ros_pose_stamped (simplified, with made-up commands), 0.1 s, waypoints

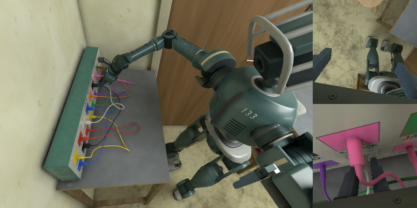R 544 -505 67, 60 -16 -79, -26 -97 0, 20. L 340 280 445, 0 0 -100, 0 -100 0, 110. Base. Camera 560 211 740, -33 -55 -76, -93 34 15
right_pose: {position: {x: 0.5438, y: -0.5052, z: 0.0675}, orientation: {x: 0.937, y: -0.124, z: 0.325, w: 0.042}}
right_gripper: {position: 0.0202}
left_pose: {position: {x: 0.3397, y: 0.2797, z: 0.4447}, orientation: {x: 1.000, y: 0.001, z: 0.000, w: 0.000}}
left_gripper: {position: 0.1100}
base: {forward: 0.0000, left: 0.0000, turn_left: 0.000}

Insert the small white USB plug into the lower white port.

right_pose: {position: {x: 0.5421, y: -0.5054, z: 0.0663}, orientation: {x: 0.937, y: -0.125, z: 0.324, w: 0.042}}
right_gripper: {position: 0.0203}
left_pose: {position: {x: 0.3395, y: 0.2790, z: 0.4449}, orientation: {x: 1.000, y: 0.001, z: 0.000, w: 0.000}}
base: {forward: -0.0003, left: 0.0001, turn_left: 0.000}
